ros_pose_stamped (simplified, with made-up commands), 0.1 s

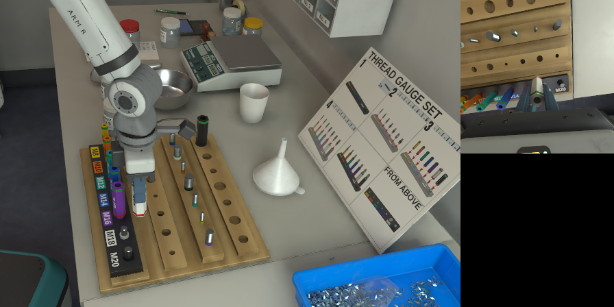R 549 -105 135, 1 1 -100, 30 -95 0, 24. Base. Camera 694 -756 782, 2 77 -63, 99 6 10
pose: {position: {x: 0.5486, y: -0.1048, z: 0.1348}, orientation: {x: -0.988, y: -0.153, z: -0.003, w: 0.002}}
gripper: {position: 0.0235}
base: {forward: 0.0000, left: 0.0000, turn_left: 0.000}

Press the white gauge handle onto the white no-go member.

pose: {position: {x: 0.5266, y: -0.1278, z: 0.1275}, orientation: {x: -0.983, y: -0.183, z: 0.002, w: -0.001}}
gripper: {position: 0.0004}
